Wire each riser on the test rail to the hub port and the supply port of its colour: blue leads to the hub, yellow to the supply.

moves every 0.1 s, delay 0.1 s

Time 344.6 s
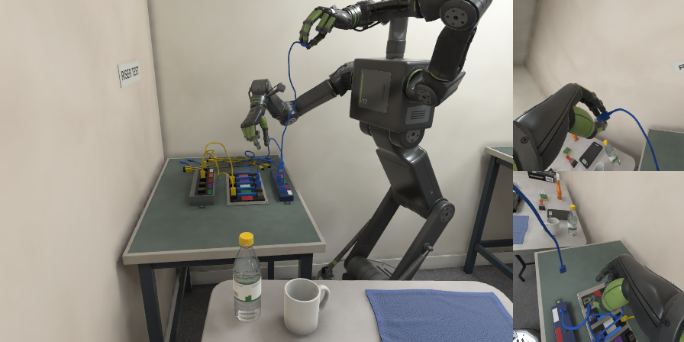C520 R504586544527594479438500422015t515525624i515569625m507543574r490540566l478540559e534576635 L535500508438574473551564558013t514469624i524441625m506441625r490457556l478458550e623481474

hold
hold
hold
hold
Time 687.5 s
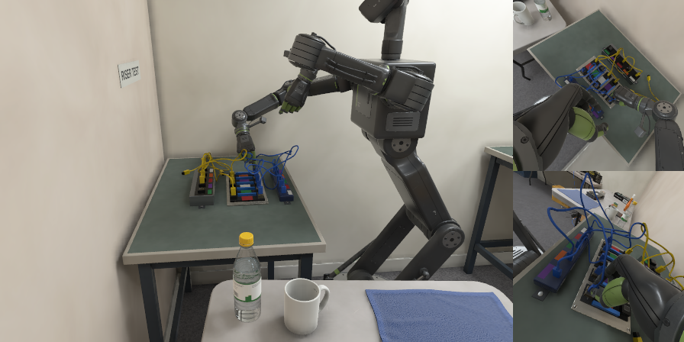C520 R496625597521598494509493401000t515536624i516555626m507545562r490543556l478542551e544554653 L524562590463569563531445578016t515475624i515432625m506457574r490460566l478460559e536508509

Rt500496499i499505499
Rt500487500i499514499m500499505r500498503l501498502
Rt500489500i499513499r500497504l500499502
Rt500495501i500508500m500499508r500498507l501498505
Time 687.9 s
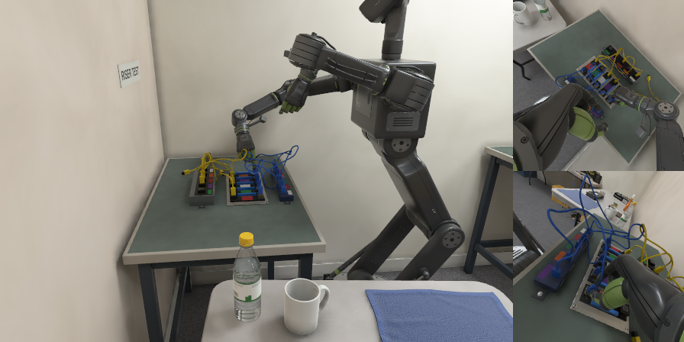C520 R496625597521598495509493401012t515527624i515565625m507544565r490542558l478541552e544554653 L524562590463569563531445578016t515475624i515432625m506457574r490460566l478460559e536508509

Ri500501500l500500504
R501500499m500501504r500500504l500500502
R501499499m500500502l500500502
R502492499i500499500m500500502r500500502
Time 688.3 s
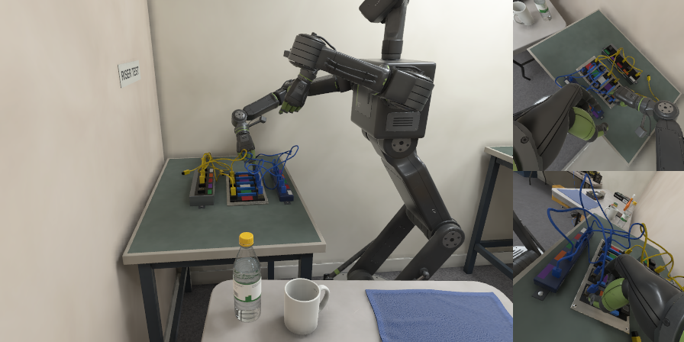C520 R496625597521598495509493401016t515525625i515569625m507544572r490540564l478540556e543554653 L524562590463569563531445578016t515475624i515432625m506457574r490460566l478460559e536508509

R501484499
R499476499m500500502l501500501e499487503
R498469499l501500501e498484503
R495462500e499481503
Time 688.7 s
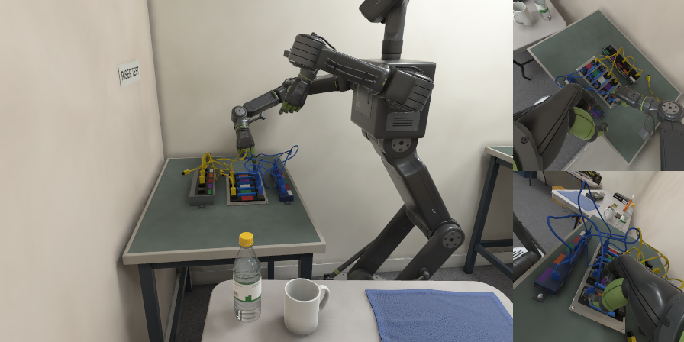C520 R495618597521598495509493401016t515525625i515569625m507543574r490540566l479540558e543549655 L524562590463569563531445578016t515475624i515432625m506457574r490460566l478460559e536508509

R493456502l500499501
R493453506
R493453509
R495457512
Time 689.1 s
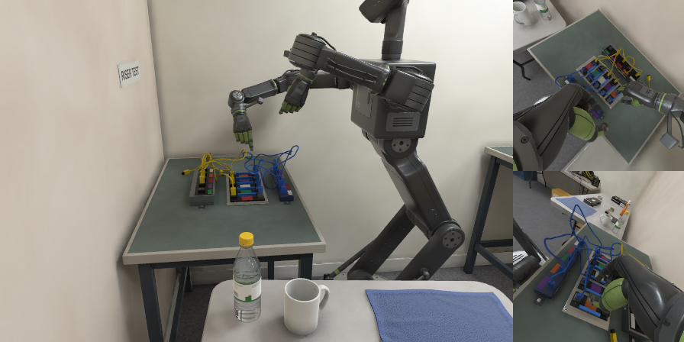C520 R492600599521598495508493401016t515525625i515569625m507543574r490540566l478539559e543541656 L524562590463569563531445578016t515475624i515432625m506457574r490460566l478460559e536508509

R496464512e500484501
R498478508e498487499
R499489503e498493498
R501497500500499500500e499500498
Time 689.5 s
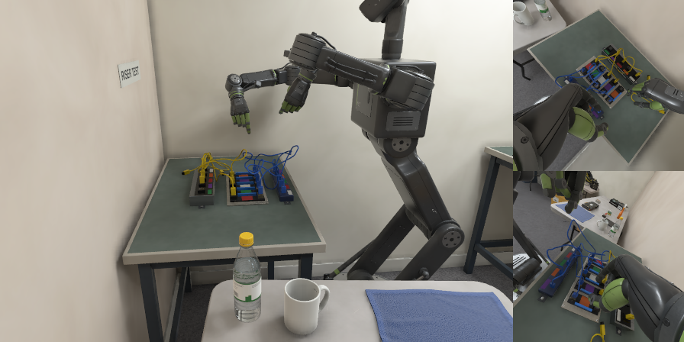C520 R490587604521598495508493401016t515525625i515569625m507543574r490540566l478539559e544535657 L524562590463569563531445578016t515475624i515432625m506457574r490460566l478460559e536508509

Re499503498
hold
hold
hold
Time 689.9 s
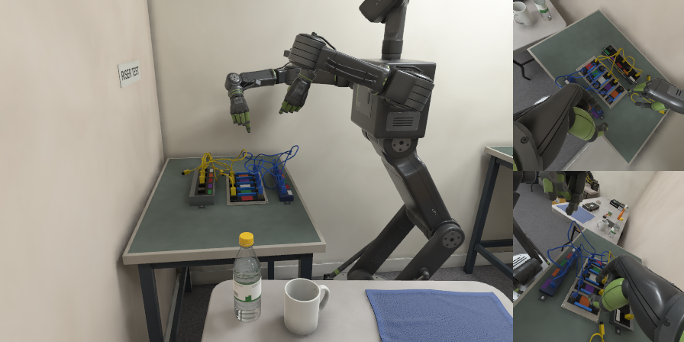C520 R490587604521598494509493401016t515525625i515569625m507543574r490540566l478539559e544536657 L524562590463569563531445578016t515475624i515432625m506457574r490460566l478460559e536508508

hold
R502499498
R502500498
R502501499
hold
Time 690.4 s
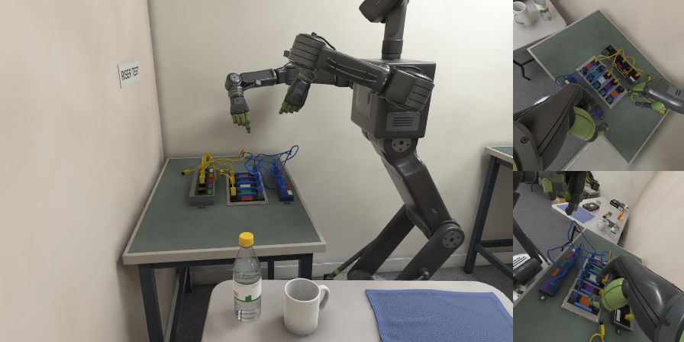C520 R490587604521598495509493401016t515525625i515569625m507543574r490540566l478539559e544536657 L524562590463569563531445578016t515475624i515432625m506457574r490460566l478460559e536508508

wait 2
Ri500501500
Rt500493501i500508502m499501508
Rt500481502i500522502m498510530
Rt500470500i503527500m497535545
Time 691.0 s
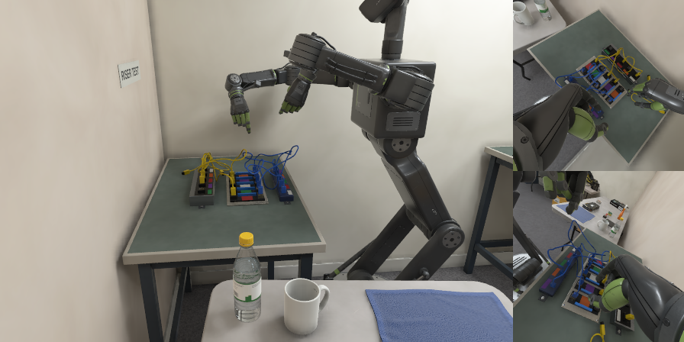C520 R490587604521598494509493401023t515521625i515575627m506543580r490540566l478539559e544536657 L524562590463569563531445578016t515475624i515432625m506457574r490460566l478460559e536508509

Rt500471497i507526497m499556538
Rt500481496m502544518
Ri505507498m503529503
Rm502513500
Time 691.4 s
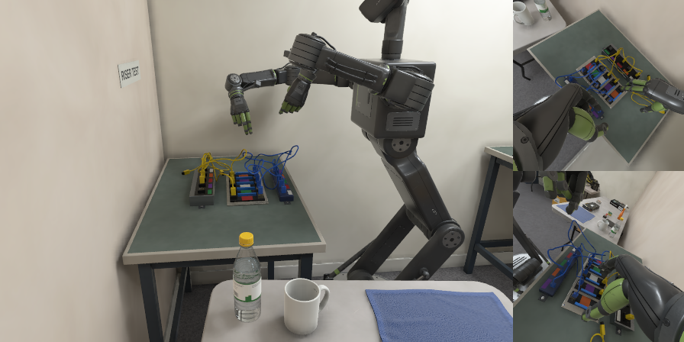C520 R490587604521598494509493401096t515490623i522605625m506597625r490540566l478539559e544536657 L524562590463569563531445578016t515475624i515432625m506457574r490460566l478460559e536508508

Rt500499500m500507500
Ri501503499
R499499497501502500500t500513502i501495500m500493500
R491504492502509501500t500517502i500490500m500488500
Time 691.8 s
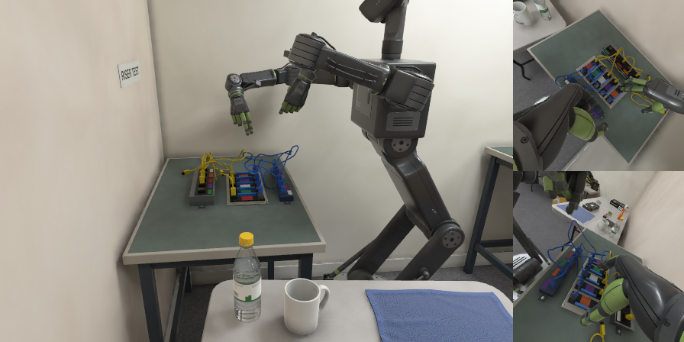C520 R490587604521598495508493401096t515488623i524603625m506606625r490540566l478539559e544536657 L524562590463569563531445578016t515475624i515432625m506457574r490460566l478460559e536508508

R481510489504516501500m500488500
R473519497505523502500t500509499i500495498m500488500
R469525508506528502500t500509499i500492499m500488500e498504498
R470528521506531503500t500512500i500489500m500488500e503504505
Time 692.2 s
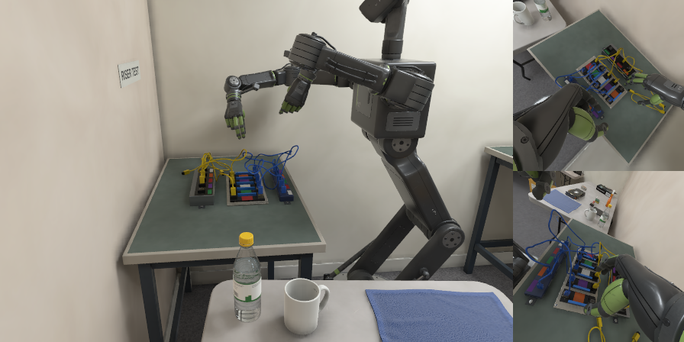C520 R480594602517598495482498402069t515507624i523591625m506590625r490540566l478539559e542538655 L524562590463569563531445578016t515475624i515432625m506457574r490460566l478460559e536508508

R474528529507531503500t500512500i500488500m500488500e506504508
R479530533507531503500t500510500i500488500m500488500e508506510
R482531533507531503500t500509500i500488500m500488500e506503508
R487535531507531503500t500509500i500488500m500493500
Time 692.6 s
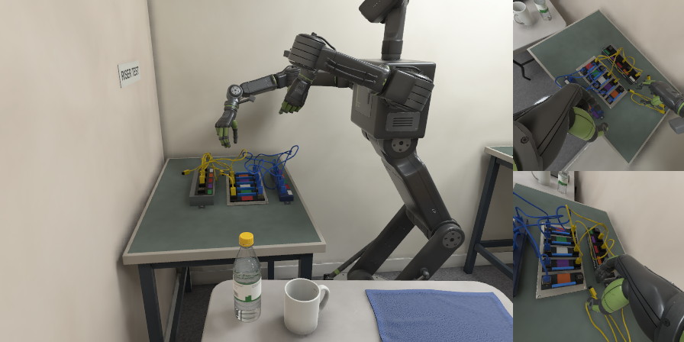C520 R469607615512599498441506420039t515520624i523575625m506574626r490540566l478539559e545539659 L524562590463569563531446578016t515475624i515432625m506457574r490460566l478460559e536508509

R490534528507529503500t500504500i500495500m500494500
R494529521505524502500t500503500i500496500m500496500
R497524514504517502500m500498500
R499519508503510501500t501506499i500495499m500497499r500500499l501501499
